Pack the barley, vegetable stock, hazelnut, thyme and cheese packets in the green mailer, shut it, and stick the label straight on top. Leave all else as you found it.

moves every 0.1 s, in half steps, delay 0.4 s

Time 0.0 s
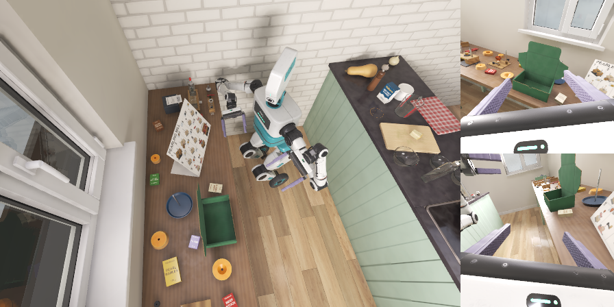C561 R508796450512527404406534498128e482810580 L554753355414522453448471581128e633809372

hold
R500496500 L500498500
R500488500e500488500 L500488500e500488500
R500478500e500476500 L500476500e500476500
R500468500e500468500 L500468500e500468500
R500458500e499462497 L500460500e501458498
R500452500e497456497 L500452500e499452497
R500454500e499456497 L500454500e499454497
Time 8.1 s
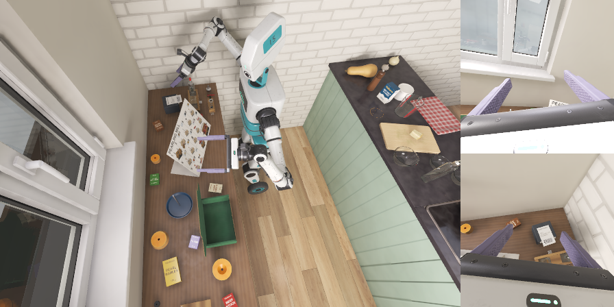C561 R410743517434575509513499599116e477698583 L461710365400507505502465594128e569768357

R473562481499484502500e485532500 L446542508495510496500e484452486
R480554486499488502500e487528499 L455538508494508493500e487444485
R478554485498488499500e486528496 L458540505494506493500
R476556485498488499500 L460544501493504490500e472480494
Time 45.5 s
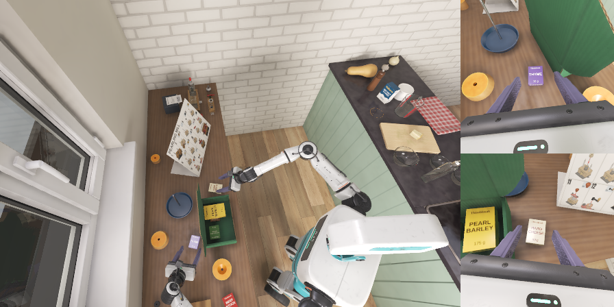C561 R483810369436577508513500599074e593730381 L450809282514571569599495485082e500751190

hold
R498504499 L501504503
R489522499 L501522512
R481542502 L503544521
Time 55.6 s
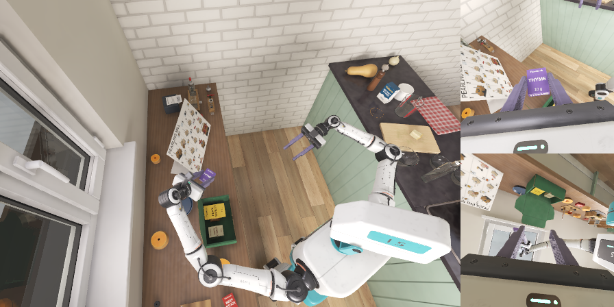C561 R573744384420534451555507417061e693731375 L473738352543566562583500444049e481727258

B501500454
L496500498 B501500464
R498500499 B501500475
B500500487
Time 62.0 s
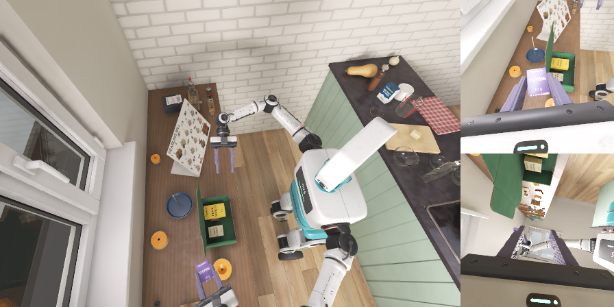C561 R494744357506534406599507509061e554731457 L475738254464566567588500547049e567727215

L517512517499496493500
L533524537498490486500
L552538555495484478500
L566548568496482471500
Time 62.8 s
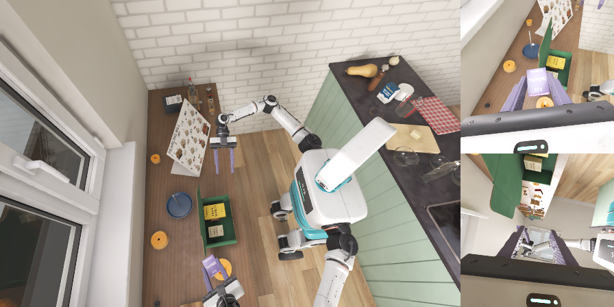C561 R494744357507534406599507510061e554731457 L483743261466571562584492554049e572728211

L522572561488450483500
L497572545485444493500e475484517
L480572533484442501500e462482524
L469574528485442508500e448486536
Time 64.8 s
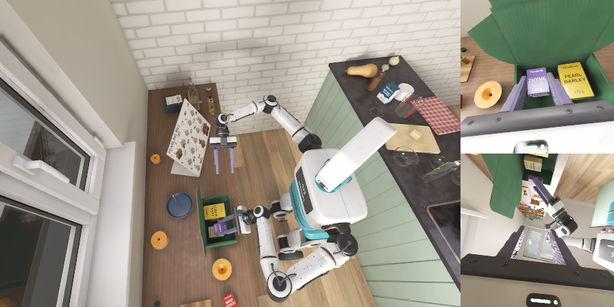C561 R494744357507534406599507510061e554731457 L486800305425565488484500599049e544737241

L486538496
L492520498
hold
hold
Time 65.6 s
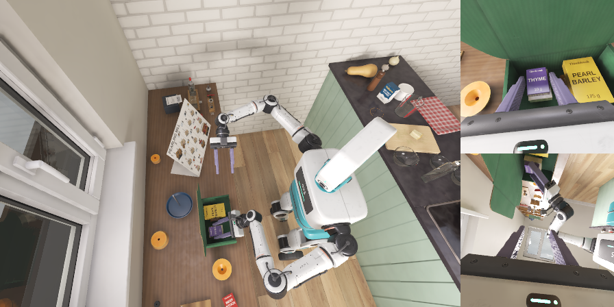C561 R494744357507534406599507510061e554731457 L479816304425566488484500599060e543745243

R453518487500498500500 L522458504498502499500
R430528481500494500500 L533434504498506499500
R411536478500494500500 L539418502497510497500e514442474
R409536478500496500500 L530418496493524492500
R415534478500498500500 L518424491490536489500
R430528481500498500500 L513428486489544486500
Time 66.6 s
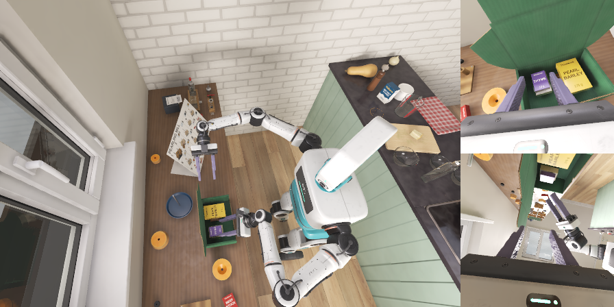C561 R469753351512534407599507515061e534734434 L488793303427569498502506600060e549729233

L519444449482552481500
L519460431481552480500
L515476421478550481496
L491492423480550482500
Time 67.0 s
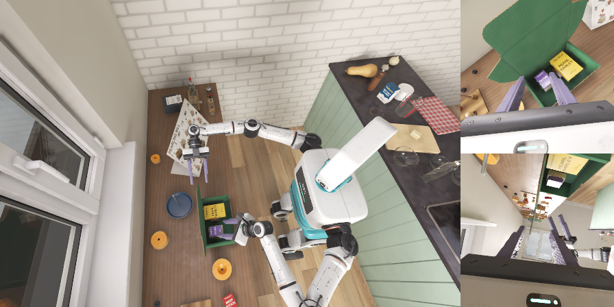C561 R462756349513534407598507516061e528736419 L490777299439577517541513590060e563720220

L459508437482552483492
L435520450484552486500
L424524460486550487500
L431522468487540490500
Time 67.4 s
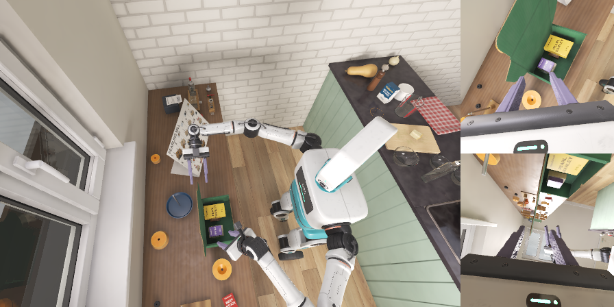C561 R461756349513534407599507516061e528736420 L494767284459587525574516566060e572719213

L449516476490530493500
L469510486495518497500
L485506493
hold
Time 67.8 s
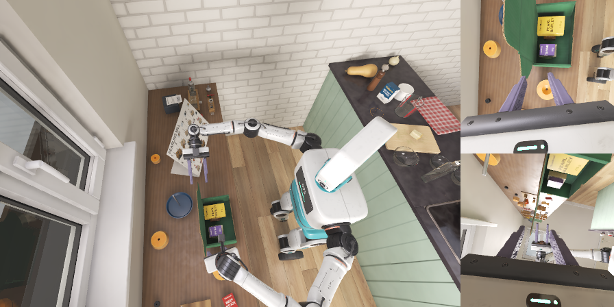C561 R461756349512534407599507516061e528736420 L481770273480594527595511530052e561721222

hold
hold
R504506482
R506514463499500502500
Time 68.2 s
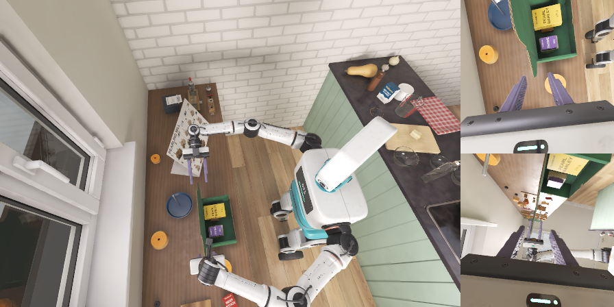C561 R461756349512534407599507516061e528736420 L474772269488596527598508515052e552722231

R506518454
R507518452500500500460
R507516457500500500460
R505512465500500500460
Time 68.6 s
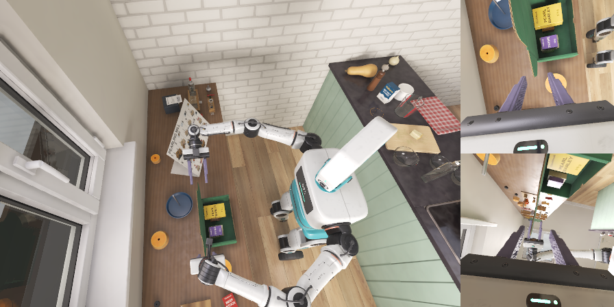C561 R461756349512534407599507516061e528736420 L474772269487596526598509516052e553722230

R503506479
R501502494500500500460
R500500500500500500469
hold
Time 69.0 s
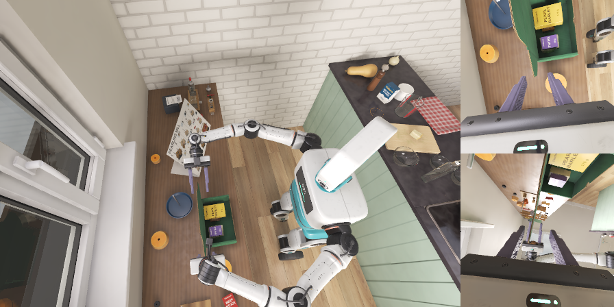C561 R463760339513534407598507516061e527738419 L473772269487596526598509516052e553722230

hold
hold
hold
hold
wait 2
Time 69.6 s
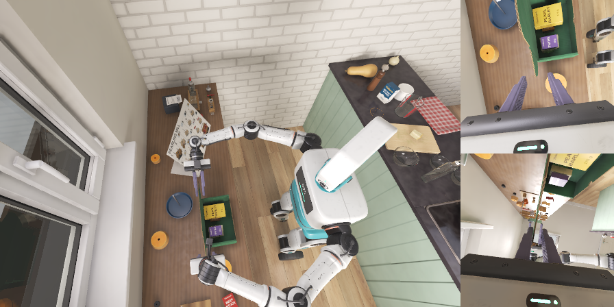C561 R463761335513534407598507516021e527738418 L474772269487596526598509516052e553722230

hold
R504500502497500512500
R507502503495500526500
R514504504492500540500
R517506506489500552500
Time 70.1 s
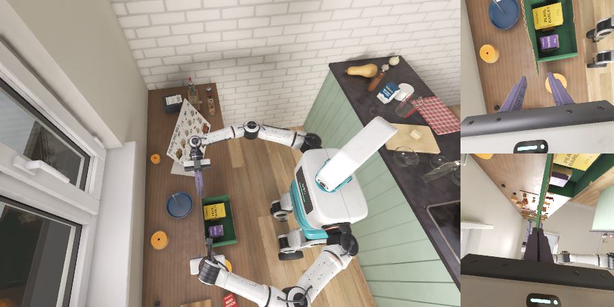C561 R463761335513534407598507516002e527738418 L474772269487596526598509516052e553722230

R517510506488500563500
R515512505487500567500 L500500500
R514514504488500569500
R514516504488500569500
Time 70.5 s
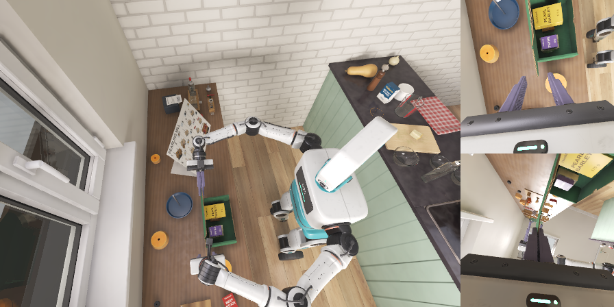C561 R465761335506533406595526515002e530739427 L474772269487596526598509516052e553722230

R510518502488500569500
R508520502489500567500
R506520501487498567500e523564506
R504522500489498567500 Le501492503
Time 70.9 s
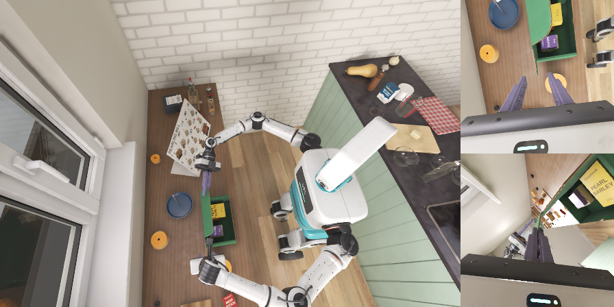C561 R469764336491525404572569511002e539747441 L474772269487596526598509516052e553722230

R503522499489500567500
R499522497489500567500
R495522497488500569500
R493520497489500567500
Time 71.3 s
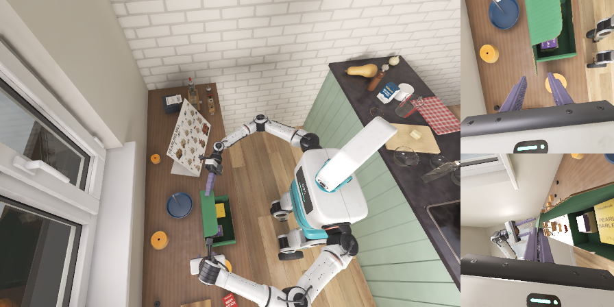C561 R471768337482509402528596504002e545760446 L474772269487596526598509516052e553722230

R493518497488502563500
R493516497489502557500
R493510497491502544500
R495506497495502526500
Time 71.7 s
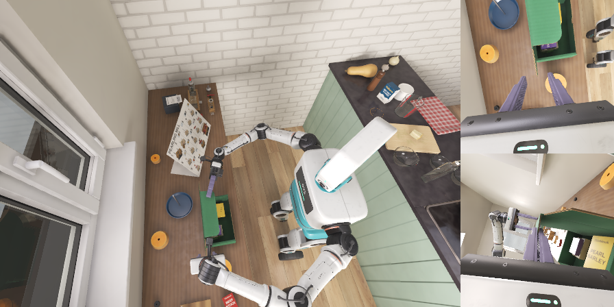C561 R471773337482492402476597496002e548776440 L474772269487596526598509516052e553721231

R499498497499502502500
R503492499503502479500
R508486502507500457500
R510480502510500441500
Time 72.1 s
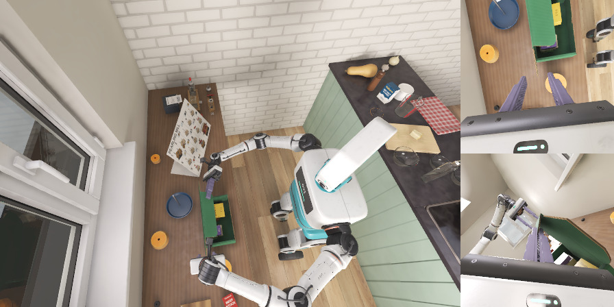C561 R470776336489479403439579490002e547784429 L474772269487596526598509516052e553721231

R508476502511498428500
R506474501513498424500
R504476502511498428500
R502480501509498438530
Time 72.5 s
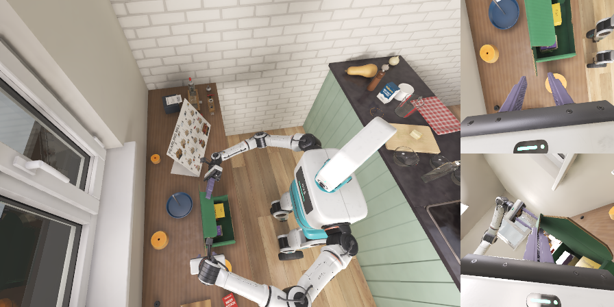C561 R470775336485483403451587492002e548783434 L474772269487596526598509516052e553721231

R497484501508500455500
R497490501505500469500
R499496502500498485500
hold
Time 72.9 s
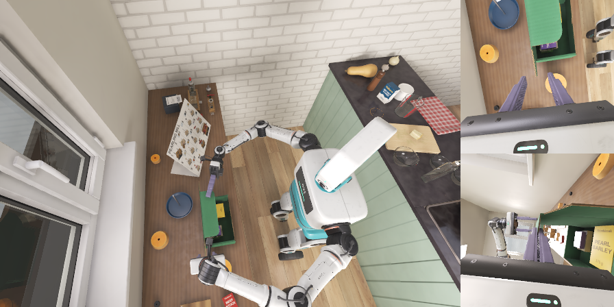C561 R472771336481499402499600500002e547768444 L474772269487596526598509516052e553721230

R501500498500500500500
hold
hold
hold
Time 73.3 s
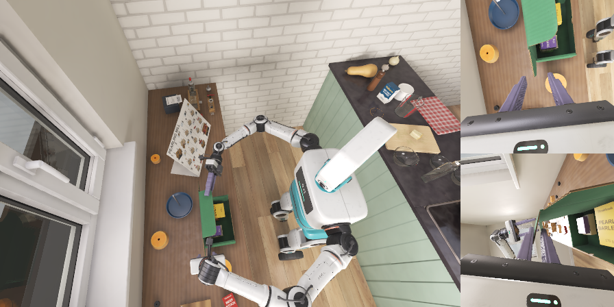C561 R471767337482510402531595505027e545760446 L474772269487596526598509516052e553721230

R503498526
R510494549501498503503
R521484549508486515500
R532474539515474529507
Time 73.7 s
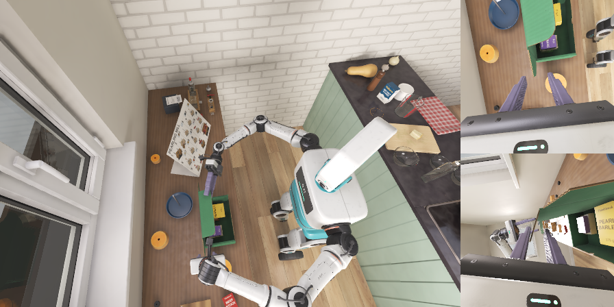C561 R471767336482510402531595505032e545760446 L474772269487596526598509516052e553721231

R536470523521466536500
R538472509524464540503e475456486
R536472503523462541500
R535472505523462541503
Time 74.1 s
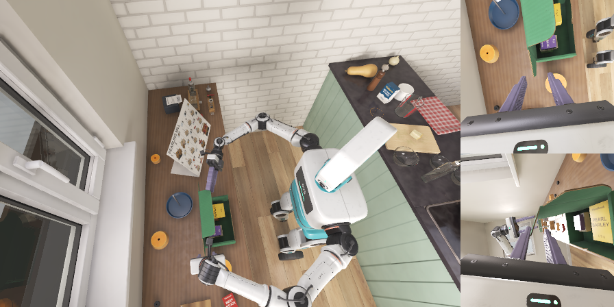C561 R474766344486512402526596508032e548758449 L474772269487596526598509516052e553721230

R531474505523462541500
R525480507523462541503
R515488509523464541500
R504494511524464540500
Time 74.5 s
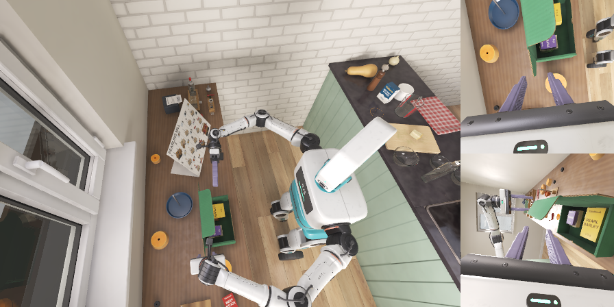C561 R482759348507528404491596527042e544750447 L474772269487596526598509516052e553721231

R494502513524462540500
R483510514523462541500
R470518517523464541500
R460524519523464541503
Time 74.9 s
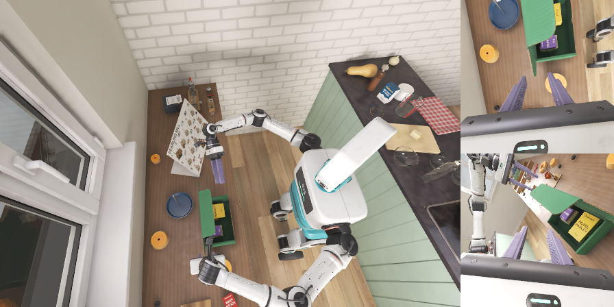C561 R488755349520549415453581535048e538741441 L474772269487596526598509516052e553721231

R451532519525464542500
R444536520525464542500
R439538522523462541500
R435540521523462541500
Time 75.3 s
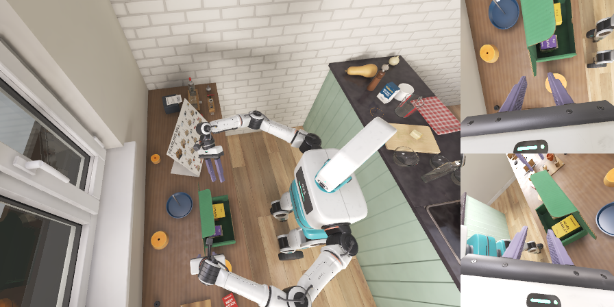C561 R485756352524568430425559531048e532733430 L474772269487596526598509516052e553721231

R436538519523464541500
R441534519521468541500
R451526515516476532500
R467516509510482520500
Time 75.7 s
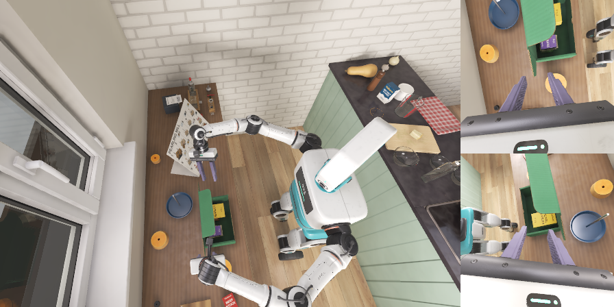C561 R472764358515587453403523511051e528728417 L474772269487596526598509516052e553721231

R483508503506490511500
R495502502
hold
hold
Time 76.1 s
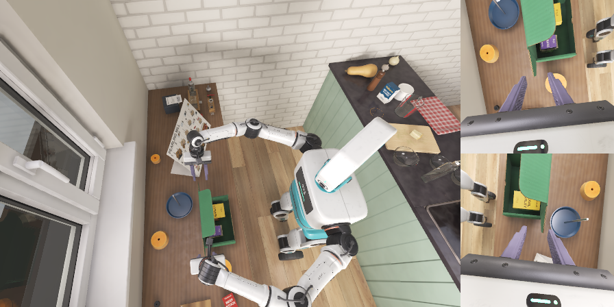C561 R461771362501595468401497490051e527726412 L474772269487596526598509516052e553721231

R499516493500502500500 L492518503
R498534486 L484536506
R496546485499502497500 L485546508500502500500
R498550486498502499460 L490548513500502500460
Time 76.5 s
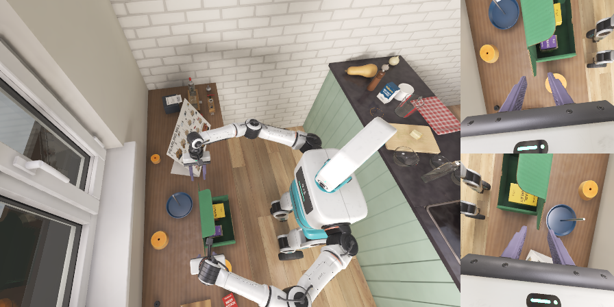C561 R457773363496596472402491483051e527726411 L474772269487596526598509516052e553721231

R500544487500502500460 L492544512500500500460
R498534490500500500460 L496536509500500500460
R499518493 L498522504500500500460
R501506498500500500460 L497506501499500502474
